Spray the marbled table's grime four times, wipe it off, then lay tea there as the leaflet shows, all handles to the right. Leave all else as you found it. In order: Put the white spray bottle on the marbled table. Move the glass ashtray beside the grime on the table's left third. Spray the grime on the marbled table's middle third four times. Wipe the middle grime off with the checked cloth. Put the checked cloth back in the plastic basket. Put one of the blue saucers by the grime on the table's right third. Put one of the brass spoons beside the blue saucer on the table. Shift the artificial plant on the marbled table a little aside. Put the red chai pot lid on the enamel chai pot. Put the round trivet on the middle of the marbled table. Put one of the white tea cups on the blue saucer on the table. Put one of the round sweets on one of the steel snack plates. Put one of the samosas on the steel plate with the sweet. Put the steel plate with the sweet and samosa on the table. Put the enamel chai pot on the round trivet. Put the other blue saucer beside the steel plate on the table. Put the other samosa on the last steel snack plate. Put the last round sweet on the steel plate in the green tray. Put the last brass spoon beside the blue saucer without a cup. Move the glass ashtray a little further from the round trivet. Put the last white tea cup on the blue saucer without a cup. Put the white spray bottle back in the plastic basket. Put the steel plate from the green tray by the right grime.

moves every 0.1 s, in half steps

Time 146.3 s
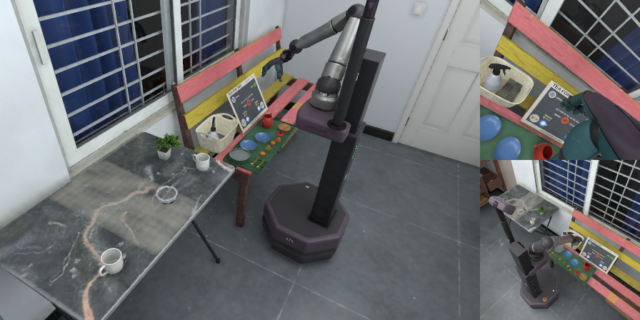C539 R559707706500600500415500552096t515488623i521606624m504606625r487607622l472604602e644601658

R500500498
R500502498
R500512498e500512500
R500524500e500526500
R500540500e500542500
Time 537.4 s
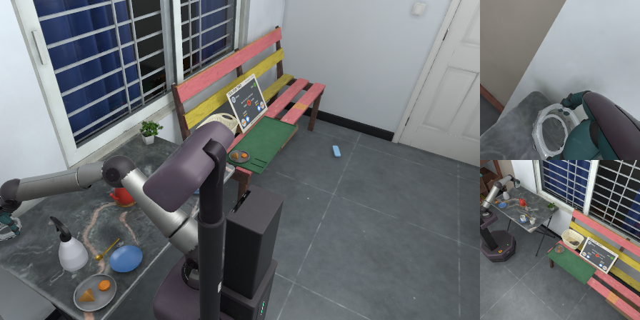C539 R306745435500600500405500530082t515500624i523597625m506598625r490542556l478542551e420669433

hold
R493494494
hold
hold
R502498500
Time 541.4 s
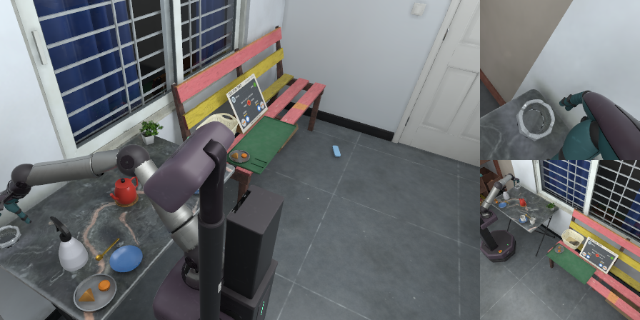C539 R316734440500600500401499513096t515488623i524606624m506606625r490540566l479539560e431663442

R631472565500464500500
R633478566498464500500e625482585
R633480566498464500500e625494583
R635482568498466500500e625504576
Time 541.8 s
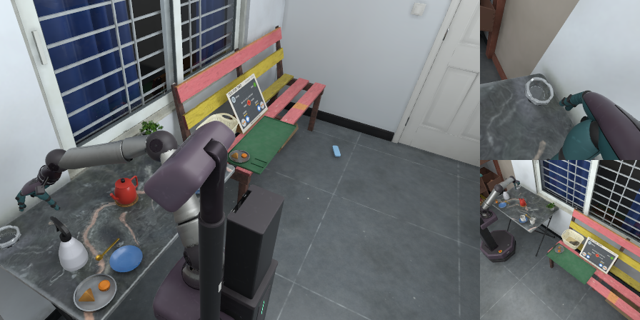C539 R337730450499600500400499494096t515488623i524606624m506606625r490540566l479539560e450658454

R635482568500466500500e624512568
R635482566500466498500e624520562
R633482566498466498500e621526555
R633482568498466500500
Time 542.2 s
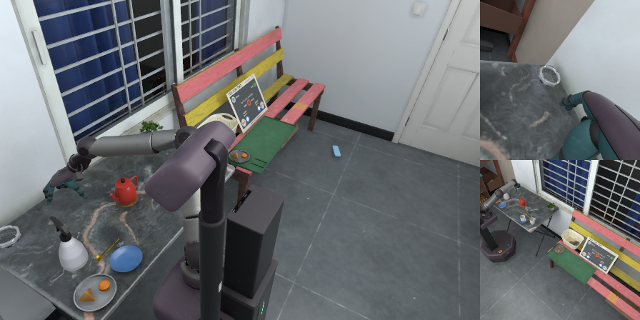C539 R355728460499600501403499478096t515488623i524606624m506606625r490540566l479539560e470660464

R633482568498466500500
R635482568498464500500
R635482568498466500500
R635482566498466498500
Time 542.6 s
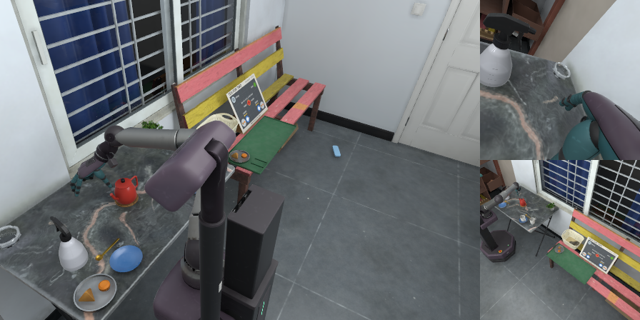C539 R378725472499600500409499458096t515488623i524606624m506606625r490540566l479539560e488665469

R633482566498466498500
R633484566500464498500e583540514
R633486568498464500500
R635488568498464500500
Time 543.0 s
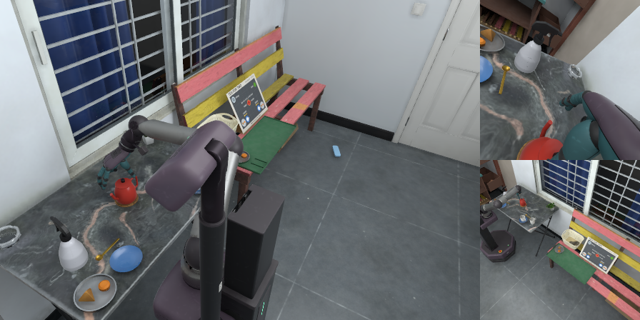C539 R398722482499600500419500442096t515488623i524606624m506606625r490540566l479539560e502670471

R635492568498464500500
R635498566498462498500
R633508566500460498500
R618522559500462498500
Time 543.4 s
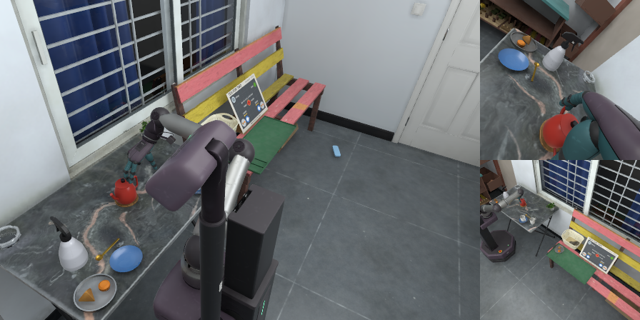C539 R419722493499600500432499426096t515488623i524606624m506606625r490540566l479539560e512676472

R591538544498466498500
R560542527498474498500e513540515
R532532513
hold
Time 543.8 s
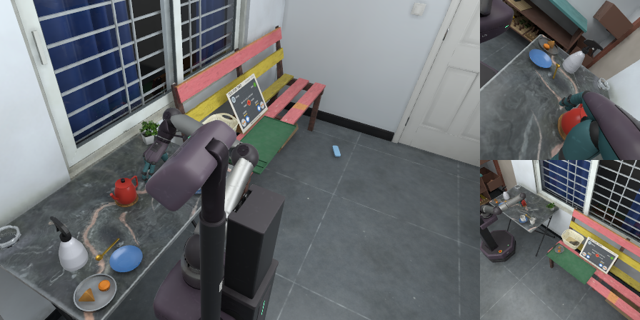C539 R431727498500600499445499417096t515488623i524606624m506606625r490540566l479539560e515681473

hold
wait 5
R498500498
hold
hold
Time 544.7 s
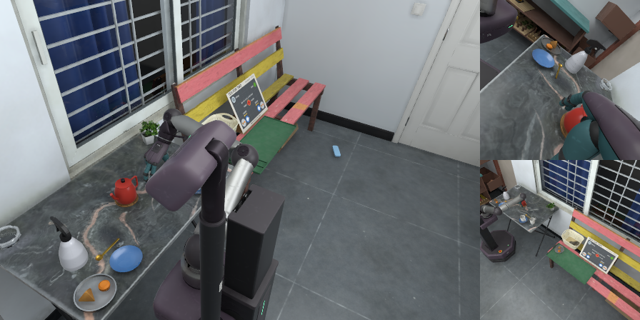C539 R431728499500600499445500416096t515488623i524606624m506606625r490540566l479539560e515682474

hold
hold
B499494500
B497483500
B495470500
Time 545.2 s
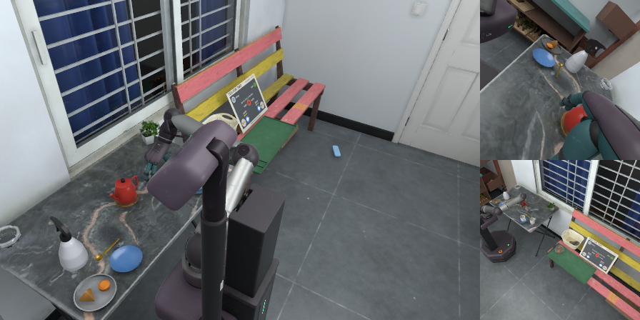C539 R433728501500600500445500416096t515488623i524606624m506606625r490540566l479539560e517682476

B494458500
B493449500
B491442500
B490438500
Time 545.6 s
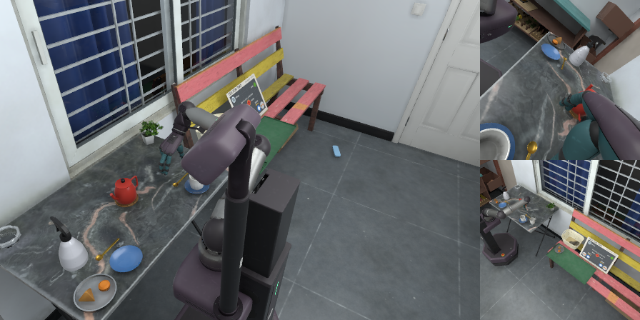C539 R445728518500600500445500416096t515488623i524606624m506606625r490540566l479539560e529682493

R502498498 B490437500
B491439499
B492444499
B493451500
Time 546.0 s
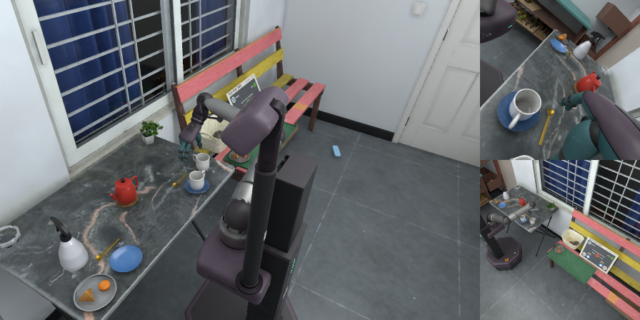C539 R462728540500600499445499416096t515488623i524606624m506606625r490540566l479539560e545682515

B494460500
B495471500
B497484500
hold
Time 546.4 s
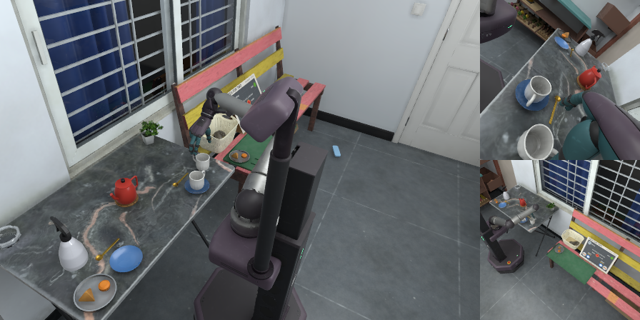C539 R470728551500600499445499416096t515488623i524606624m506606625r490540566l479539560e553682526

hold
hold
hold
hold
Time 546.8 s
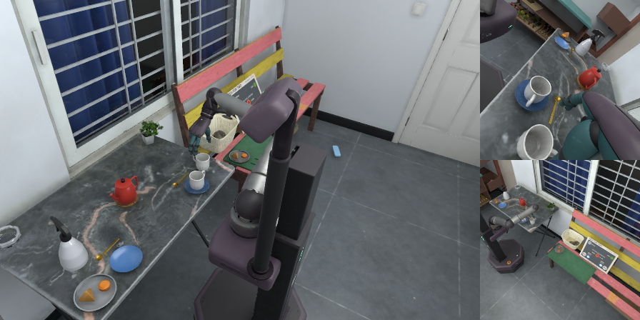C539 R469728550500600499445500416096t515488623i524606624m506606625r490540566l479539560e553682526

hold
hold
R502518500t500510501i500492501m500490500
R503538503
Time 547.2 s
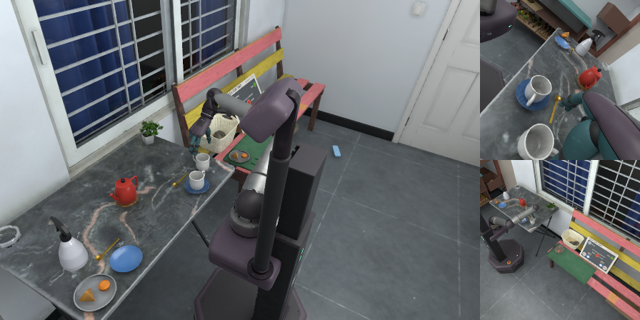C539 R470729551500600499445500416096t515490624i524604625m506605625r490540566l479539560e553682526

R507566504502500500500t500507501i500492501m500495500
R507582504i500499500m500499500
R506584501i500498500m500498500
R504574501t500501500
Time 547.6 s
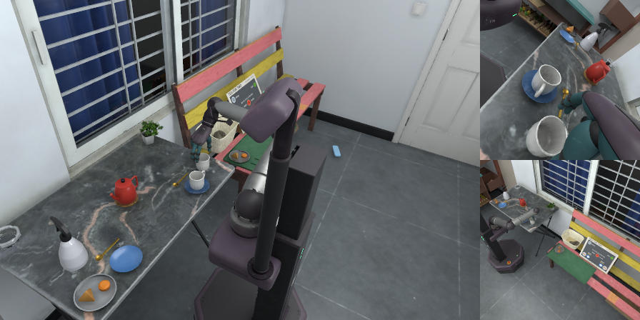C539 R470742552500600500445500416085t515497625i523597625m506597625r490540566l479539560e555687527

R502558500m500498500
R500544498e505526507
R500528498
hold
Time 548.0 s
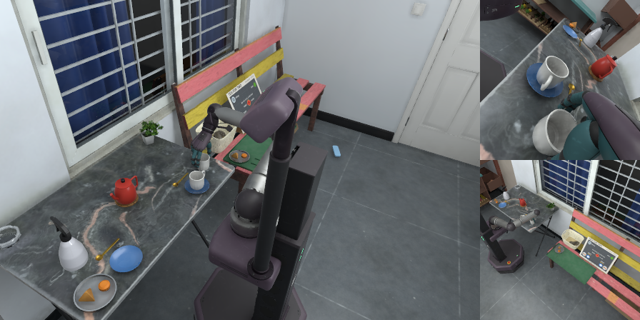C539 R471749552500600500445500416083t515498625i523596625m506596625r490540566l479539560e555691528

hold
hold
hold
Rt500505500i500494500m500494500
Rt500511500i500488500m500488500
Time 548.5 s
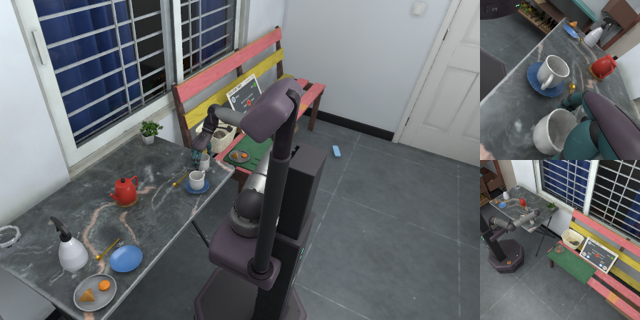C539 R471749552500600500445500416077t515501625i523593625m506593625r490540566l479539560e555691528

Rt500511500i500488500m500488500
Rt500510500i500488500m500488500
Rt500510500i500489500m500489500
Rt500501500i500499500m500499500
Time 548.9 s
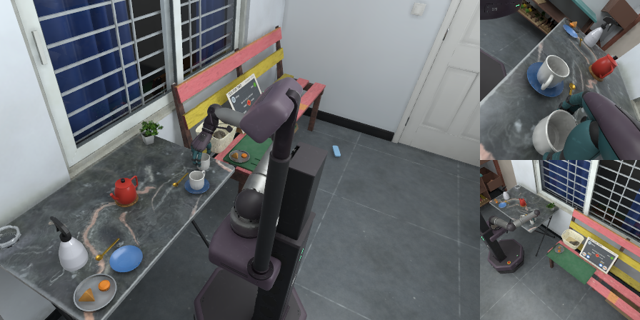C539 R471749552500600500445500416059t515507625i524581626m506582626r490540566l479539560e555691528

Rt501508500i500499500m500499499r500500498l500500499
Rt501515499i499497500m500497499r500500497l500500497
R500496498t501516499i499495500m500495499l501500497
R500486498t501515499i499492500m500492499r500500497
R500468498i499491499m500491499r500500497l501501497
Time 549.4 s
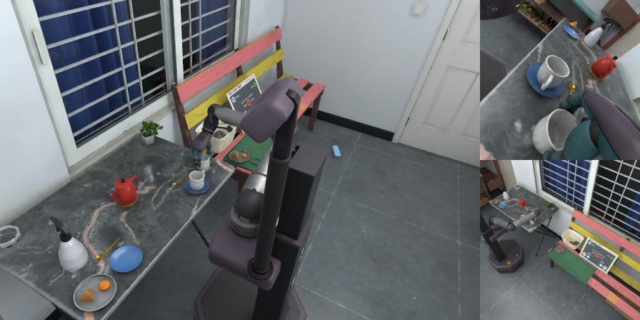C539 R471749552500600500445500416059t515510625i524583626m506584625r490540563l479539557e555691528

R500436498500506500500
R497408493500514500500t500515499r500500497
R486390479500526500500r500500497l500500498
R472390459500534500500e514436464
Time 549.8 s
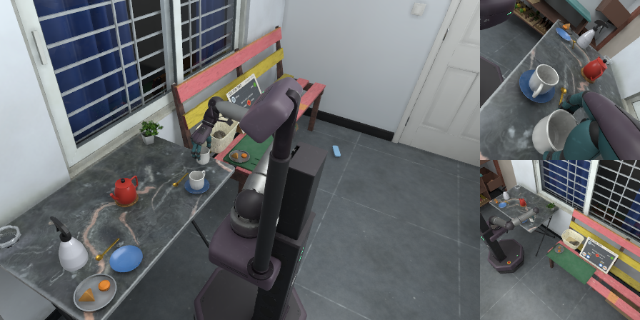C539 R470737551500600500440500420058t515509625i523582625m506583625r490540559l479540554e556685526

R450414430500540500500r500501497l500500498
R431444405500542500500
R420472390500542500500
R413488381500542500500r499501499l500501499
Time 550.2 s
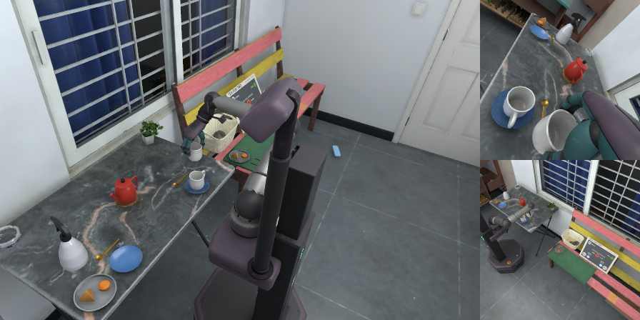C539 R461726539500600500424501435058t515509625i523582625m506583625r491541557l479540552e557674520

R412500380500540502500
R410506378500538502500e473438465
R412510378500536502500r500502499l500501499
R410512378500536502500
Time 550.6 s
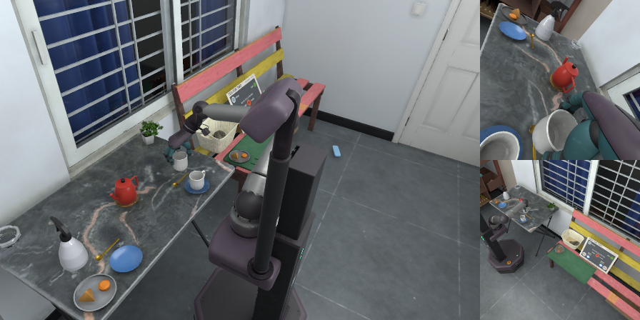C539 R446727521501600500412501452058t515509625i523582625m506583625r490542556l478541551e553664514

R410512378500536502500
R412514378502536502500
R414514377502536502500
R419514376502536502500
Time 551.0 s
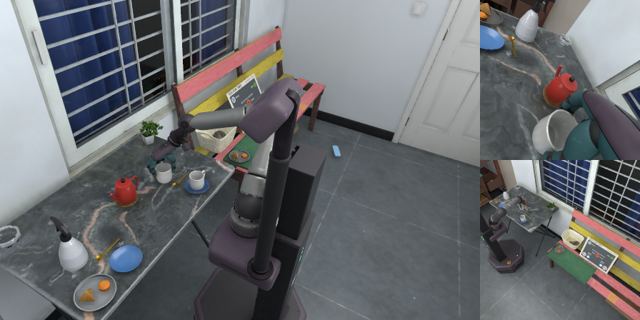C539 R432729502501600500404501470058t515509625i523582625m506583625r490543556l478542551e541651505

R424514371500538502500
R431514368500538502500
R439514366500538502500
R447512368502538502500e416444359
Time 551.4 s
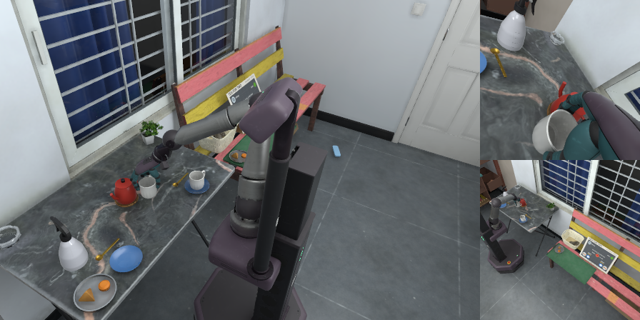C539 R421732482502600500400502490058t515509625i523582625m506583625r490543556l478542550e525637487

R457508370502536502500e432460372
R466506374502534502500t499515499i500493500e445474394
R476506376500532502500e454484418
R484506376499532504500e459492436
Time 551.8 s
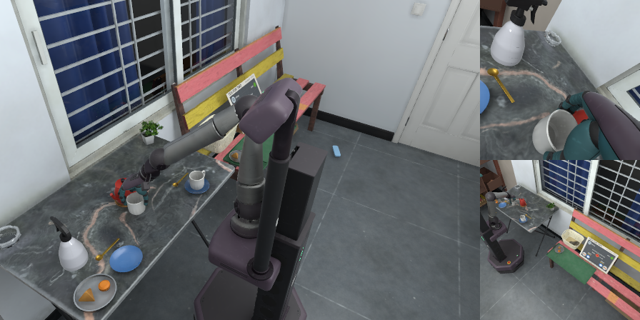C539 R414734462502600501400502509059t515509625i524582626m506583626r490543556l478542550e514632469

R488508375499532504500
R494508368499534504500
R500510361500536502500
R507510354500538502500
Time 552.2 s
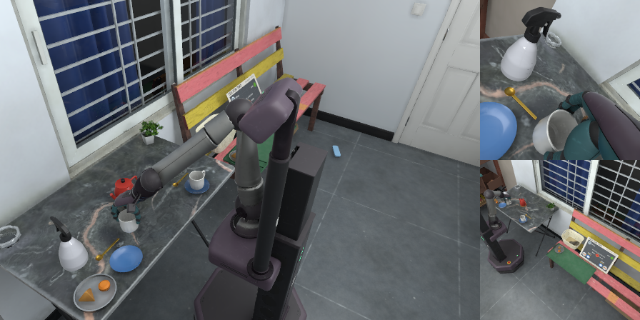C539 R413736441501600500404501527058t514509625i524582626m506583626r490543556l478542550e507632463

R513510357500536502500
R515510376500530502500
R513508403500524502500
R511504441t501515498i499492499
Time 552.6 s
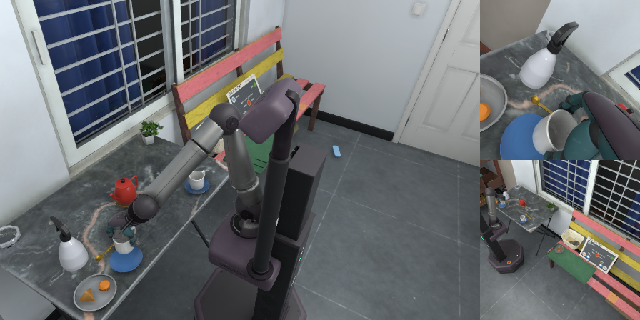C539 R414738421501600500410500543058t514509625i524582626m506583626r490543556l478542550e495634459

R507500469
hold
R503498497
hold
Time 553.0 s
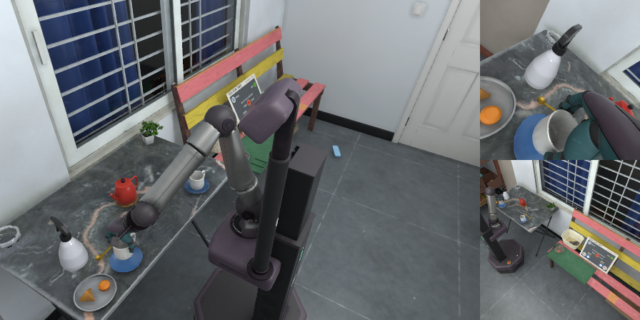C539 R415738417500600500411500546058t514509624i524582625m506583626r490543556l478542550e493635457

Rt502516499
hold
hold
R503498503
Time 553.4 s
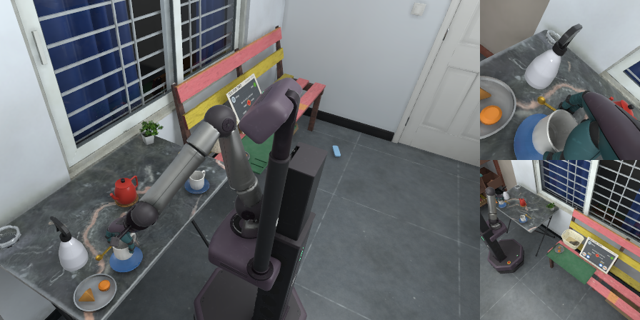C539 R415738417500600500411500546058t515509624i524582625m506583626r490543556l478542550e493635457

hold
hold
hold
R502500502
R501514504500502500500
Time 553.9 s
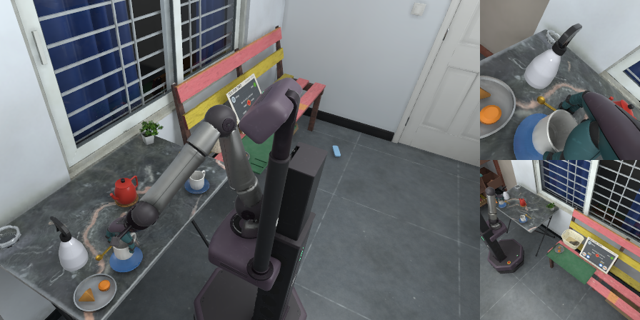C539 R415738417500600500411500546058t515509624i524582625m506583626r490543556l478542550e493635458

R500530508
R500542508e466514505
R501544506
R501538504
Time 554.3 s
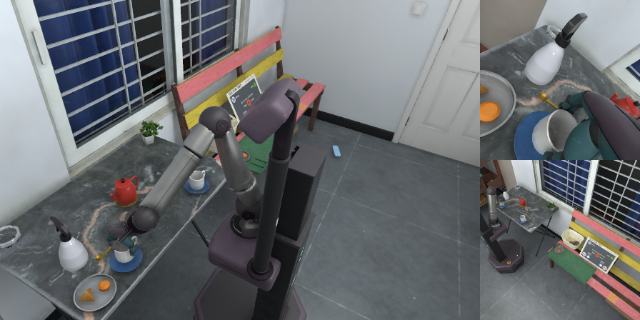C539 R415745419501600500412500547058t515509624i524582625m506583626r490543556l478542550e489637458

R502530502
R502518500
hold
hold
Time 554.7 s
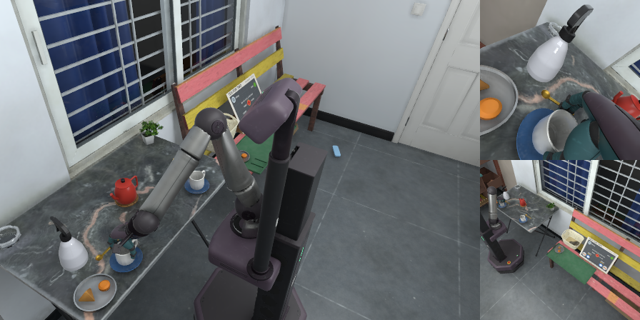C539 R415748419500600500412500547058t515509624i524582625m506583626r490543556l478542550e486638458

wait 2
Rt500508500i499496500m500496499
Rt500499500i500499500m500499500
Rt500498500i500502500m500502500
Rt500496500i500504500m500505500
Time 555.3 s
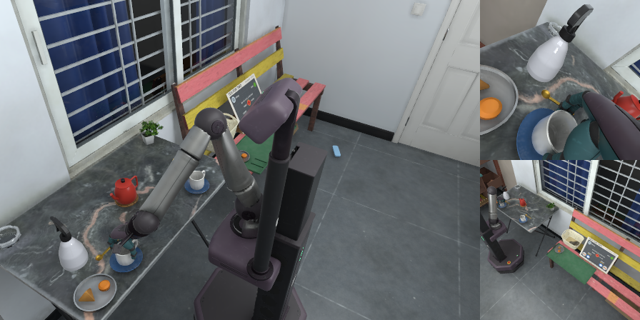C539 R415748419500600500412500547061t515506624i524582625m506583626r490543556l478542550e486638458

Rt500491500i500512500m500512500r500499502l500499501
Rt500489500i500513500m500512500r500496504l501498505
R502500500t500493500i500509500r500499505l500499504
Rt500498500r500499503l501498504
